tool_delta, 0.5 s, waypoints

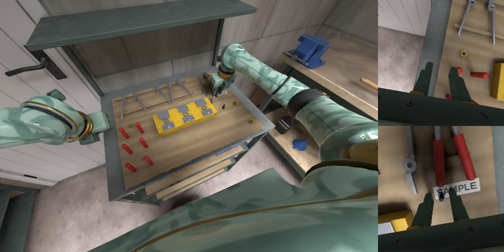R 144 447 508, -8 98 17, 91 1 41, 29. L -295 363 227, -20 87 46, 91 0 41, 30. Base. Camera 483, 0 83 56, 100 0 0

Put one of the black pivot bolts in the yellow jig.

R500500500501500500471 L500500500
